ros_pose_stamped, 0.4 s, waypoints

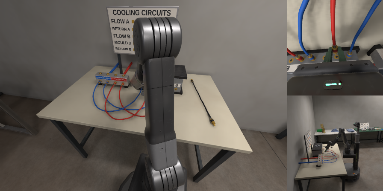R 561 209 60, 49 6 -87, -12 99 0, 18. Base. Camera -88 28 571, 73 24 -64, 32 -95 0
pose: {position: {x: 0.5608, y: 0.2090, z: 0.0600}, orientation: {x: -0.060, y: 0.965, z: 0.017, w: 0.256}}
gripper: {position: 0.0176}
base: {forward: 0.0000, left: 0.0000, turn_left: 0.000}

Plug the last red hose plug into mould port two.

pose: {position: {x: 0.5621, y: 0.2086, z: 0.0570}, orientation: {x: -0.059, y: 0.964, z: 0.018, w: 0.257}}
gripper: {position: 0.0003}
